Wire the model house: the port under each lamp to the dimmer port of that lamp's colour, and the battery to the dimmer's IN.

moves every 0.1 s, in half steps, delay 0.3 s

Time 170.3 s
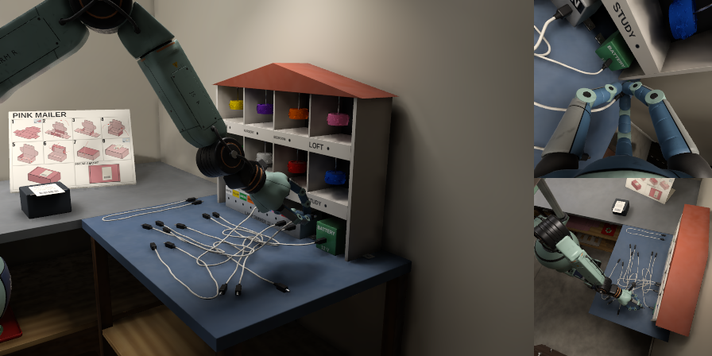C514 R522581508565559548575460447005t500490647i506503648m490510646e428476468

R516502518
hold
hold
R500500500
hold
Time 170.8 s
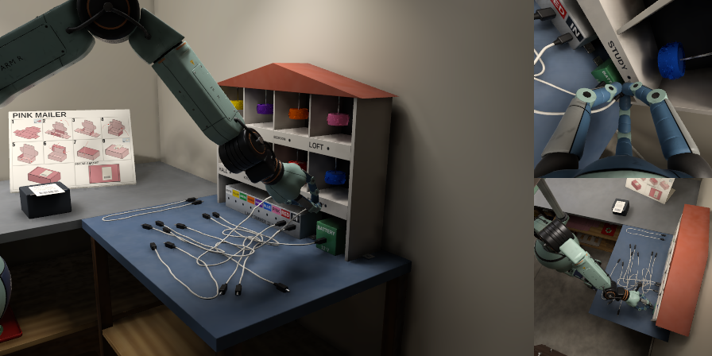C514 R526580515562558553578459452005t500490647i506503646m490510646e430479469

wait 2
R502504505496502503500
R502506508495504504500
R502506508498502504500
R504504505
R507502504
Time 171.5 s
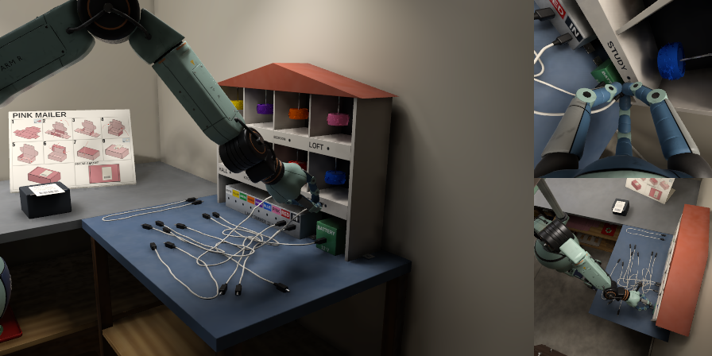C514 R527581516562560551578460452005t500490647i506503646m490510646e430480470

R509500505
R509500505
R509500505
hold
hold
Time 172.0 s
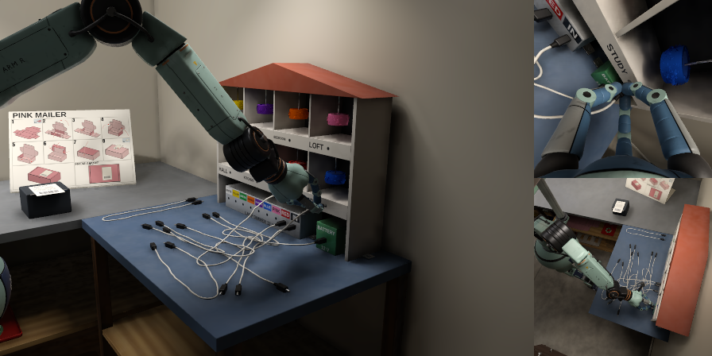C514 R528581517562560551578460452005t500490647i506502646m490510646e430481471

hold
Rt500522485i506503500m516487488
Rt500523483i508505500m517487487
Rt500522484i510506500
Rt500518487i504502500m515482487
Rt500515490i498499501m515479487
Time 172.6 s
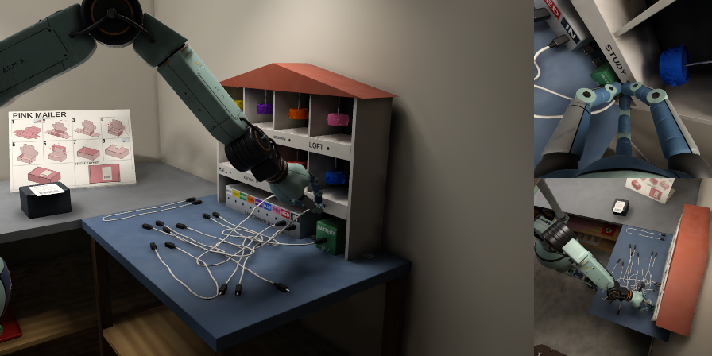C514 R529582518561561551578460452005t500492646i508503646m490512646e430481471

hold
Ri496497500
hold
hold
R499502506506508494500
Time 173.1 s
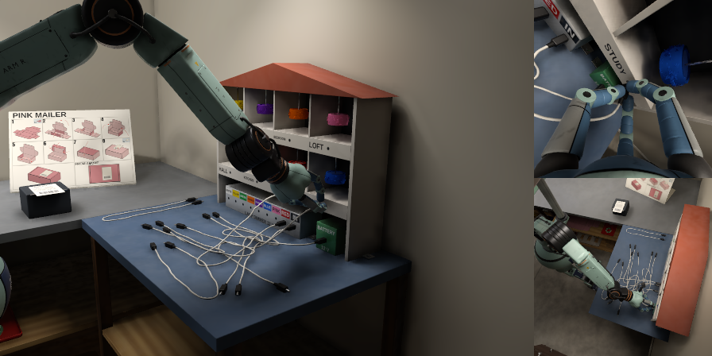C514 R529582518562561550578460452007t500495643i511505647m491515646e431482471

R497504510509516487500
R498504512510520485500
R500504509508518486500
R504504502505502491500
R505502498503490495500i498499499
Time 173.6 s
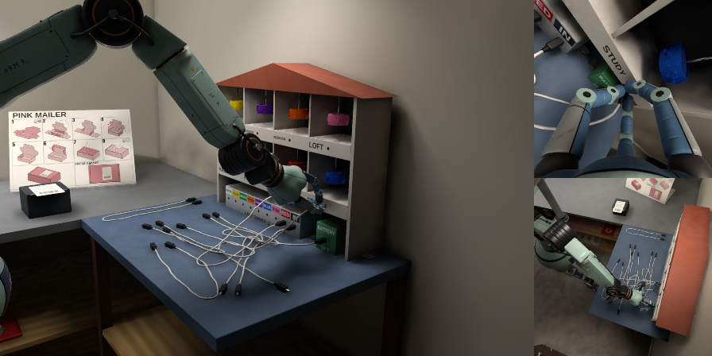C514 R528582519570554547570458442007t500495643i511505646m491515646e430482474

R504500502501498498500
R502500508500512500500
R500500513500520500500
R501500512501520498500
R503502506500504500500
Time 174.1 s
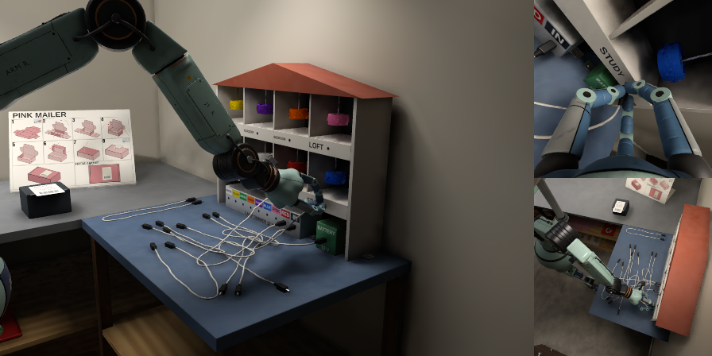C514 R529582519575550544565457438006t500495643i510505646m491515646e430483475

R507500499498486499500
R509500496498478499500
R507500495500480500500
R506502501500496500500
R502500508501512498500
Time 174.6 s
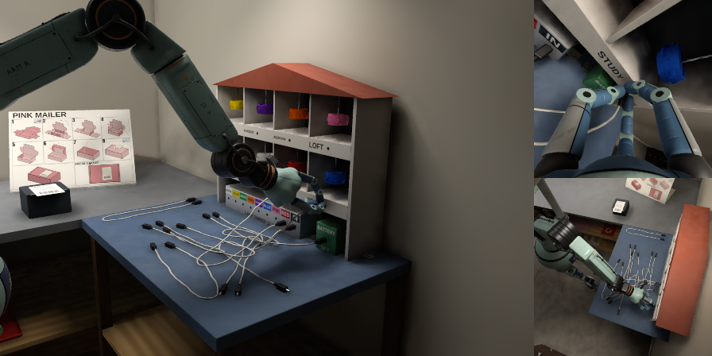C514 R529582519574550546567456440006t500495643i510505646m491515645e430483475

R501498514501520498500
R501500514500520500500
R505502507500504500500i499499500
R508500502500488500500
R509500500
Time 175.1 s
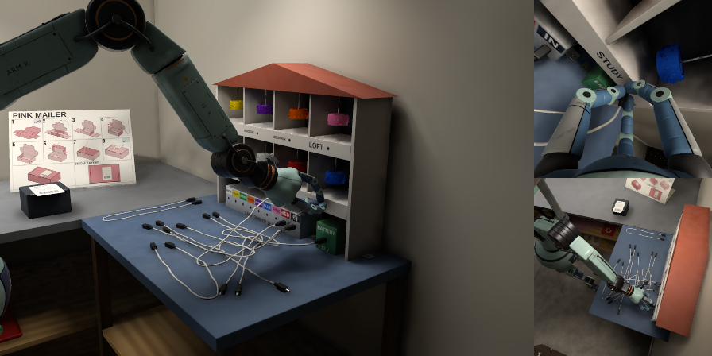C514 R529582520578550539561456434006t500496643i510505646m491515646e429483477

hold
hold
hold
hold
R507502504502492496500
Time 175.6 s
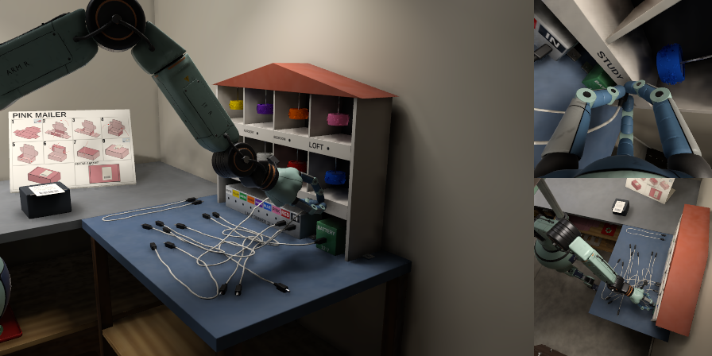C514 R529582520575550543565456437006t500496643i510505647m491515645e430483476

R510504503506486494500
R511504506505496496500
R509502512502508496500
R509500514501514498500
R510500515501514498500
R510500510501502498500
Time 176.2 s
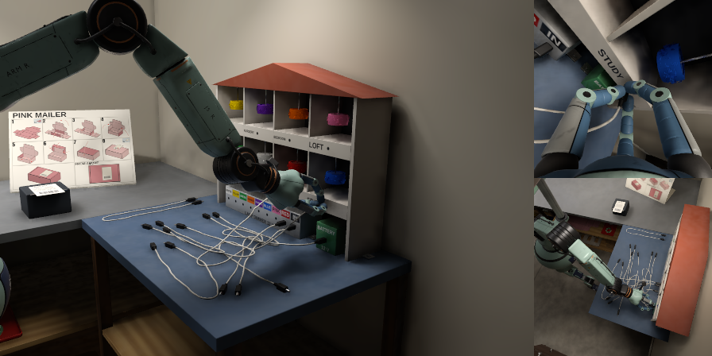C514 R530582519575547546565456438006t500496643i510505647m491515645e431485475

R512500507500490500500
hold
R510500507
hold
hold
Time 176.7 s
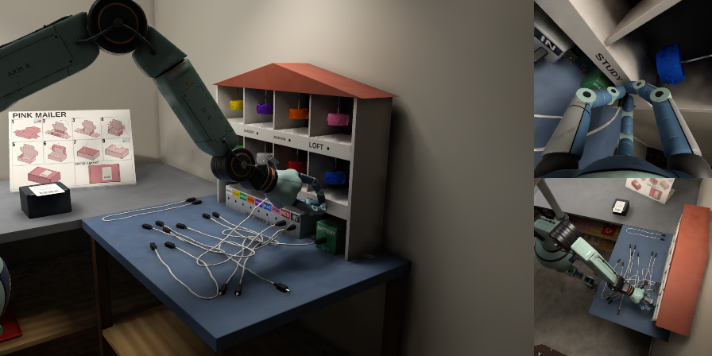C514 R530583520577547544563456436006t500496642i510505647m490515645e431485476

R510500507501498498500
hold
hold
R506500506t500511493m514487491
R504500502t500504498i499500500m504494498
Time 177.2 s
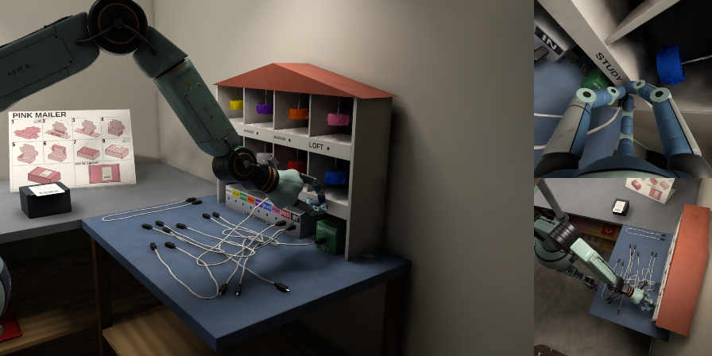C514 R530583520576547544564456437006t500496642i510505647m490515645e431485476

R504500500501498498500t500499500i501501500m499500500
R503498499501496498500t500497500i503502500m497501500
R500498496501494498500t500495500i505503500m496502500
R497496489502492496500t500490502i506504500m493499500
R491496484503490495500t500487503m494496501
R483496482503488495500t500491503m498494501
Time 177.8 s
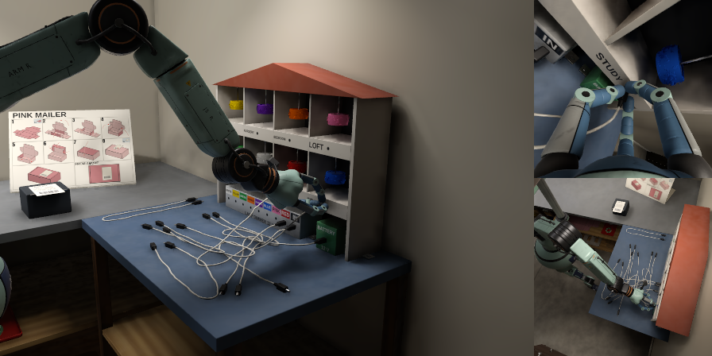C514 R530582520576546547565456438012t500492643i512506647m488517646e431485475

R484496480502488496500t500496502m500495501
R485498481502490496500m501496500
R492498489
hold
R499500502500498500500
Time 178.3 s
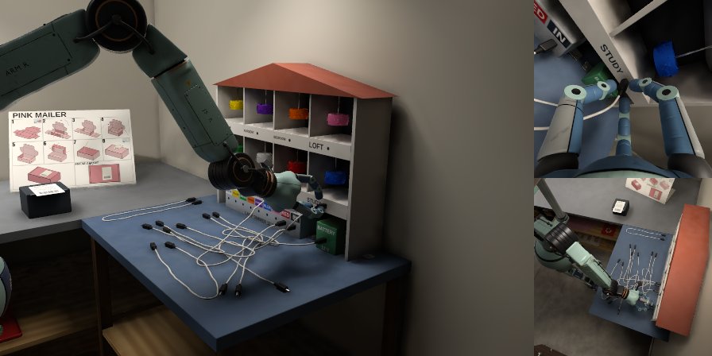C514 R527581515573541555569454444023t500481646i517509647m483511647e432483470

hold
hold
hold
R492494493
R483488486
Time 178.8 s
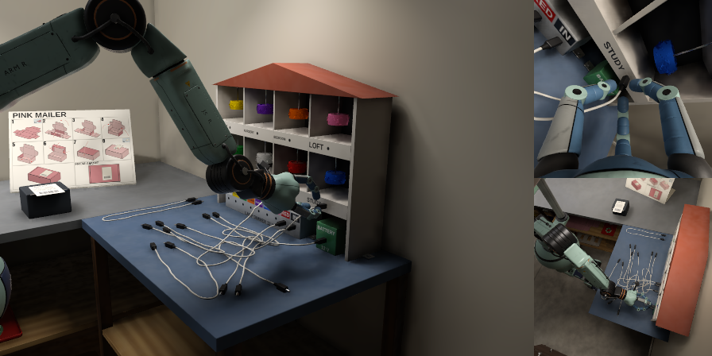C514 R526581515572541556569454444023t500481647i517509647m483510647e432483470

R476484478502502501500
R471488473501508503500
R466502466502528505500
R462518461501548510500
R463528464501558512500
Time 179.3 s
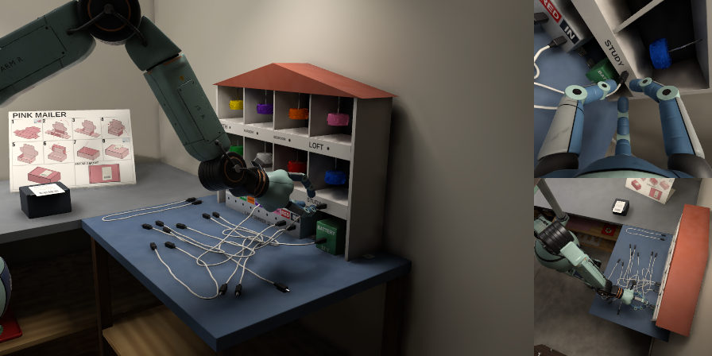C514 R521578510573541554568455442023t500481647i517509647m483510647e429478468

R466530466500564513500
R471530469500566513500
R474528472501566514500
R474528472501564514500
R474528472500564513500
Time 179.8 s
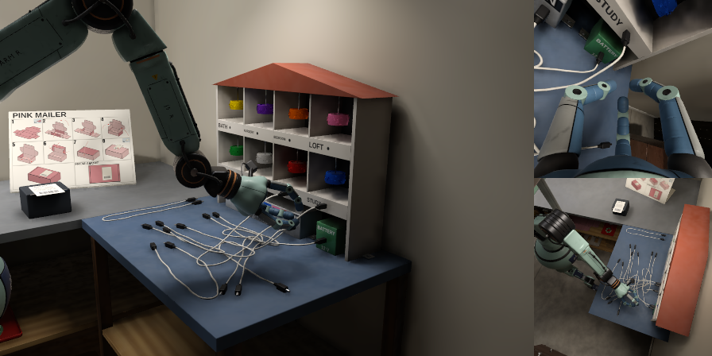C514 R513585499586549512535461415023t500481647i517509647m483510647e423475478

R475530471501566514500
R476532469501566514500
R472536464501564514500
R468538462500558513500
R470534463500540509500
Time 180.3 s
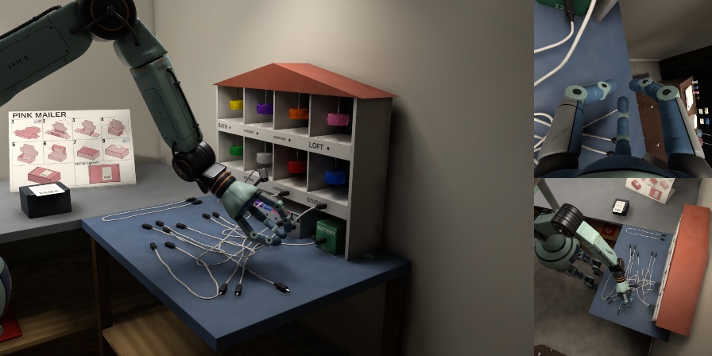C514 R506593489572560465485464408023t500481647i517509647m483510647e422480488

R472530467500520504500
R485516478
R495506493
R500500500
hold
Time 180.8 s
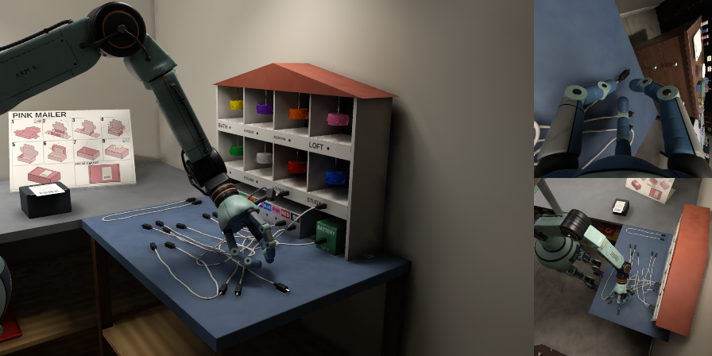C514 R498601480554564445461462416023t500481647i517509647m483510647e424486490

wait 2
R515502485500502500500
R528506470500506500500
R536514463500506500500
R533520463500506500500
R522526476
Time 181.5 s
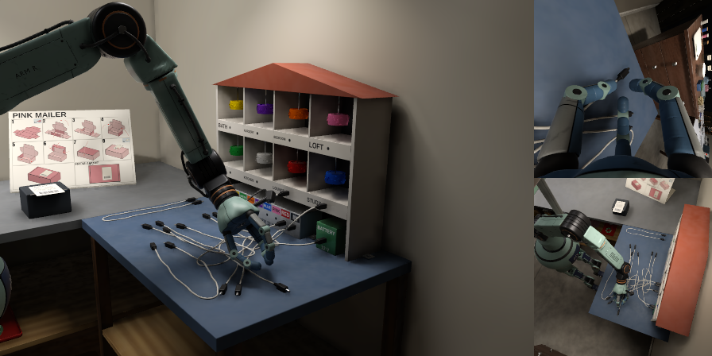C514 R500601478553564445460462417023t500481647i517509647m483510647e426488489

R510528490
R505528496
R501524498
R500512500
R498508499
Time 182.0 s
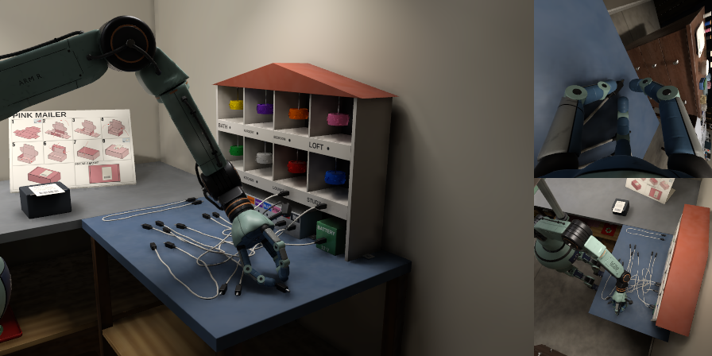C514 R506607471551564443457462419023t500481647i517509647m483510647e431495486

hold
Rt500497501m499498500
Rt500497502
Rt500496502
hold
Rm498498501
Rt500507501i496498500m509494500
Rt500515501m519488491
Rm517489491
Rt500507501m513489491
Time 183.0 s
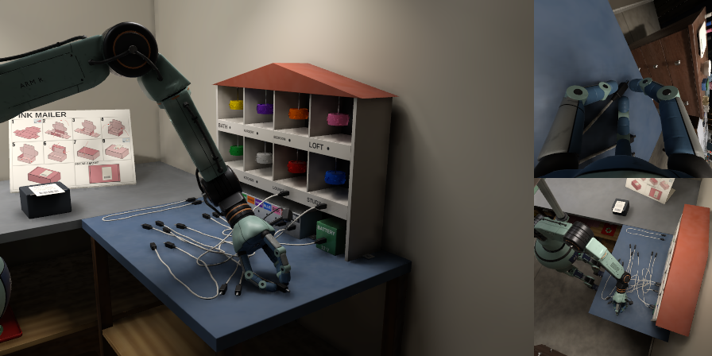C514 R506609471552564443456462418021t500483646i517509647m485510647e431495487

Rt500504499m510485491
hold
Rm509485492
hold
hold
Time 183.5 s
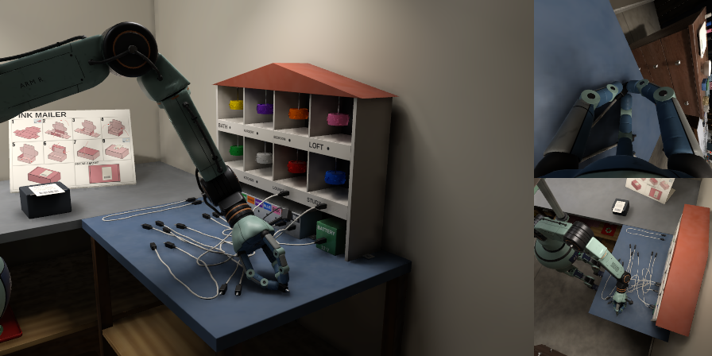C514 R506609471552564443457462418010t500490650i513507647m491511647e431495487

hold
Rt500524482m514486488
Rt500525481m515486488
Rt500523482m514485488
Rt500516488m513478488
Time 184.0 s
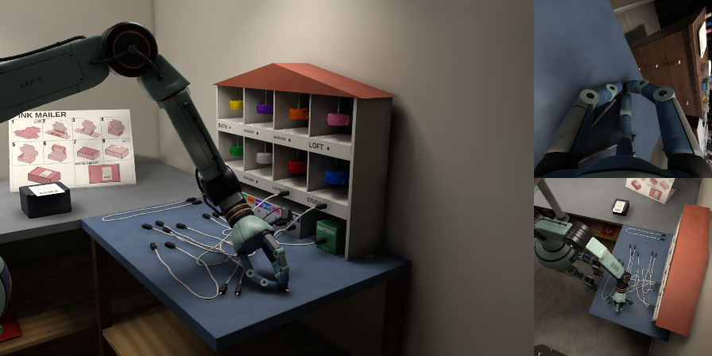C514 R506610471551564443457462418009t500494647i513507647m492514646e431495487

Rt500513491m513475487
Ri501501500
Rt500513491
hold
hold
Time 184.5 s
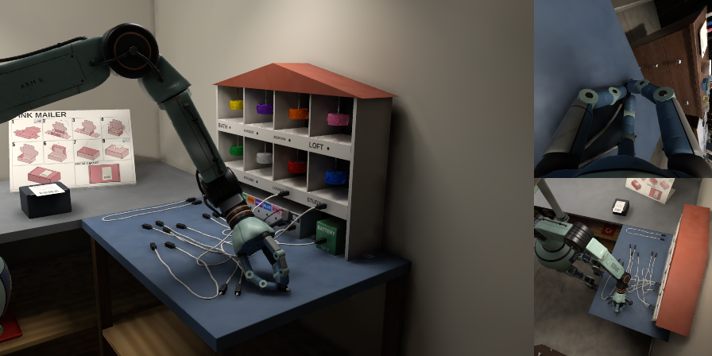C514 R506610471551564443457462418009t500497643i513508647m493517646e431496487

R498484499
R497466501
R494450506500494500500
R491442520500486500500
R485444549500478500500
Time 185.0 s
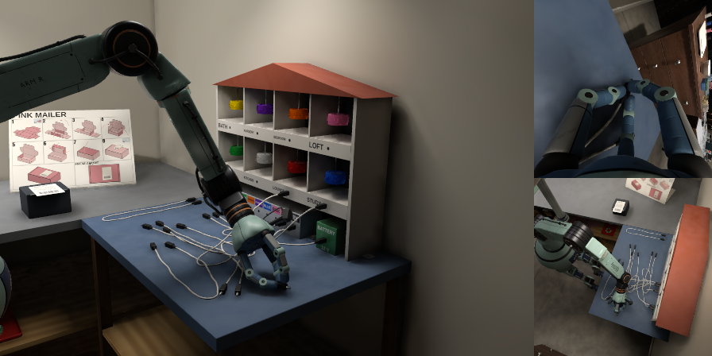C514 R506605471551564443457462418010t500496644i514508647m492517646e430493486

R481452576500474500500
R478460591498468499500
R477466592498464499500
R476470591501462498500
R477468592501460498500
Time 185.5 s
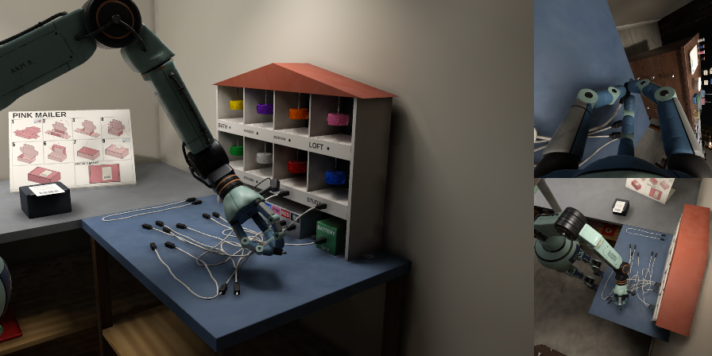C514 R501592489564564457478461410010t500496644i514508647m492517646e421480489

R477468592500458500500
R477468592500456500500
R477470592501454498500
R479472593501456498500
R477482592499458497500
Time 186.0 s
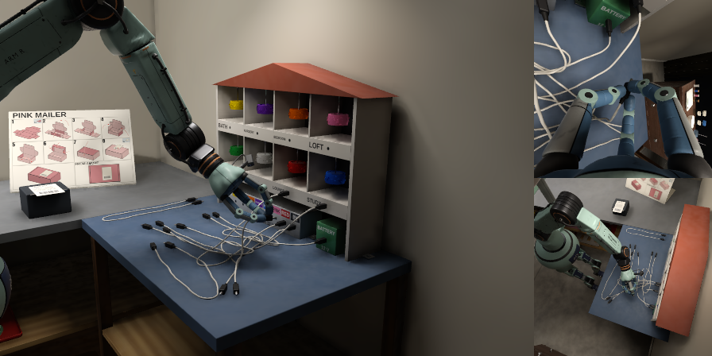C514 R496584512575563482510462408010t500496644i514508647m492517646e411471493

R479496593499458497500
R481522590500460500500
R483546582500462500500
R485566574501466498500
R486574568501470498500
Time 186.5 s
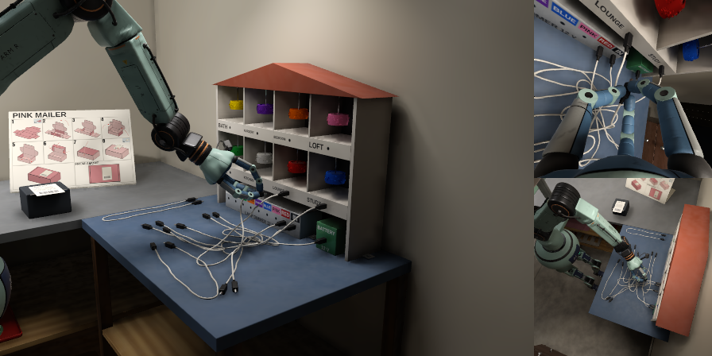C514 R490581538578562512544461419010t500496644i514508647m492517646e407470496

R493574564502476501500
R500568559502484501500
R511550547
R520528534
R516512516
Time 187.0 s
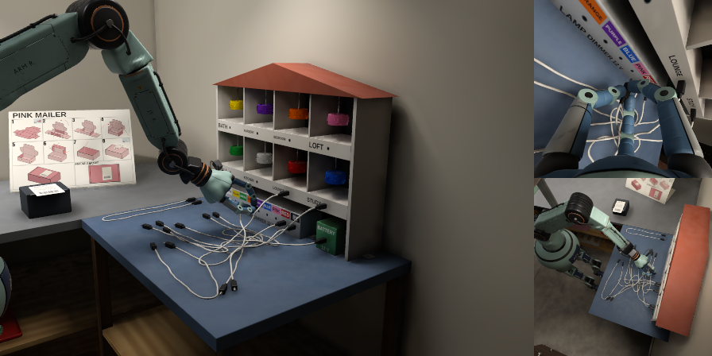C514 R487600557573561531562461432010t500496644i514508647m492517646e412486505

hold
hold
hold
hold
R503502504501498498500
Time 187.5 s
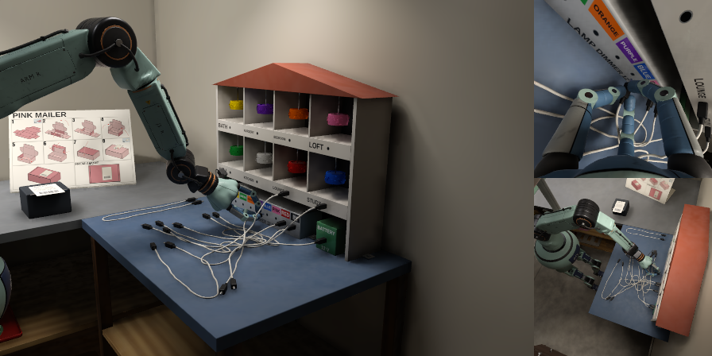C514 R490604562572561532563461433010t500496644i514508647m492517646e414491508

R507502508
R510502507
R508500507
R507500504
R507502504
R507502504
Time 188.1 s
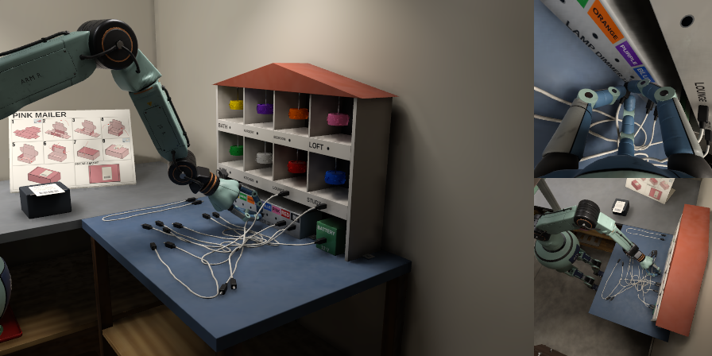C514 R492604563573561532563461433010t500496644i514508647m492517646e414492508

R506500506498498499500
R507500504498492499500
R508502502500490500500
R507500504500498500500
R505500507501508498500
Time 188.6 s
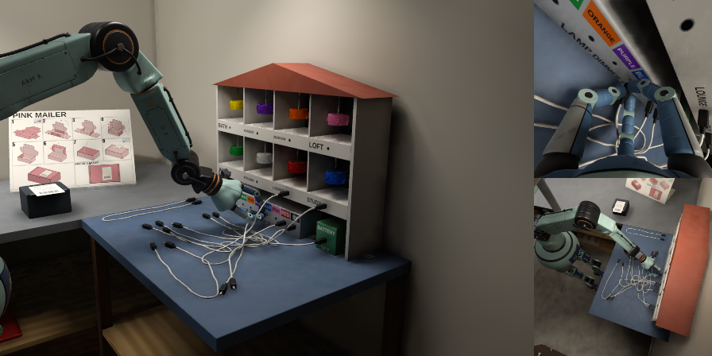C514 R493604564572561533563460434010t500497643i514508647m492517646e415493508

R502500513501516498500
R502500513500516500500
R507500508500504500500
R511500501501488498500
R513500498501480498500
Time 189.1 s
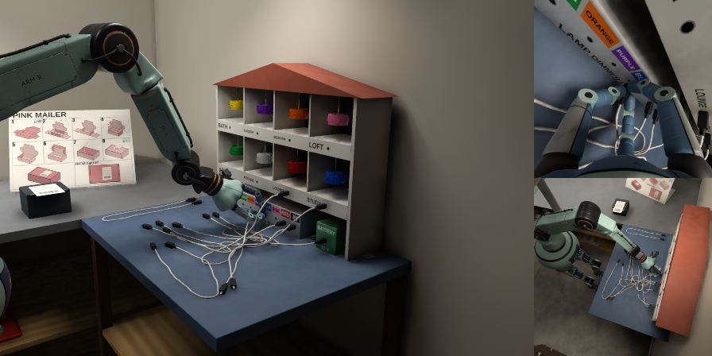C514 R493604565574561529560460431010t500497643i514508647m492517646e414494510

R513500498500480500500
R511500506500494500500
R508500511500510500500
R507500513500510500500
hold
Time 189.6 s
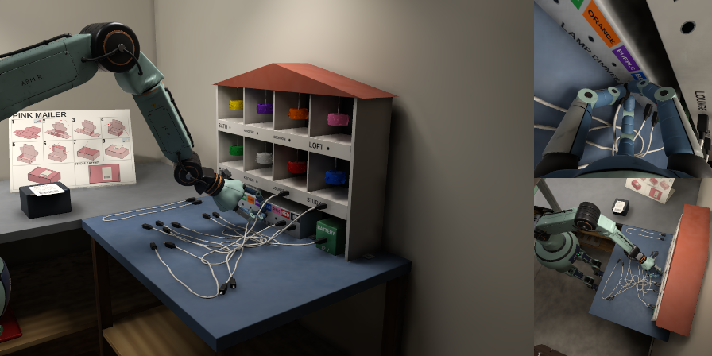C514 R494604564571561536567460437010t500496643i514508647m492516646e416494507

R508500507501500498500
hold
hold
R511500506501492498500
R513500505501486498500
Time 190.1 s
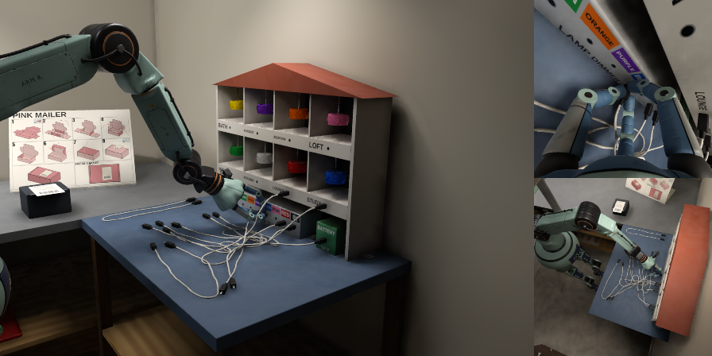C514 R494604565573561532563460433010t500497643i514508647m491516646e415494508

R512500507500496500500
R510500510500510500500
R510500515501516498500
R510500515501516498500
R510500510500504500500
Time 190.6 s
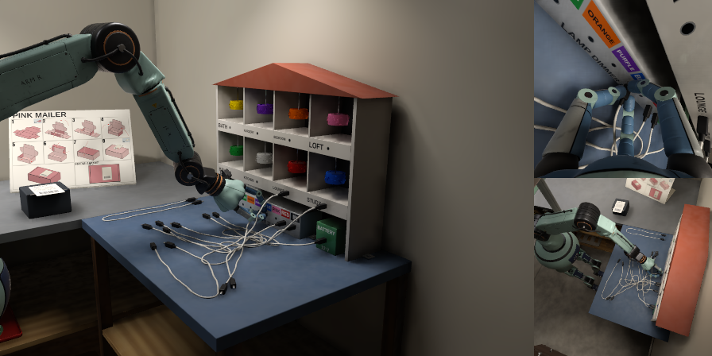C514 R494604564572561534565460435009t500497643i514508647m491516646e415494508

R512500504500490500500i501499500
R512500502501482498500i502499501
R512500502501482498500i503498502
R512500507500496500500
R510500510500508500500i504500502
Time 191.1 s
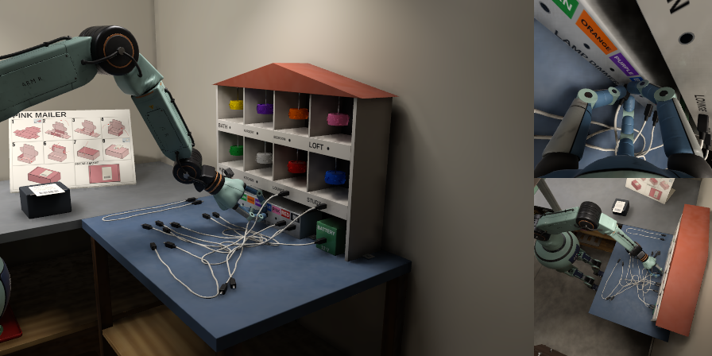C514 R494604565573561532563460433008t500497643i513508646m491516646e416495508

R510500510501508498500
hold
hold
hold
hold
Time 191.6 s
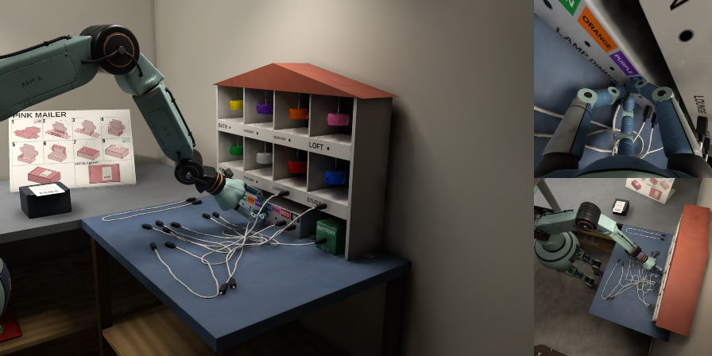C514 R495604565573561532563460433008t500496643i512506646m491516646e415495508

R506500506t500507496i501501500m509490495
R504500502t500499500i501500500m501500500
R504498500501498498500t500498500i502501500m498501500
R504498497503494495500t500496500i504502500m496501500
R500496491505490491500t500491501i506504501m493500500
R496496486508486489500t500488502i507505501m493497500
R491498484510482485500t500487503m497494501
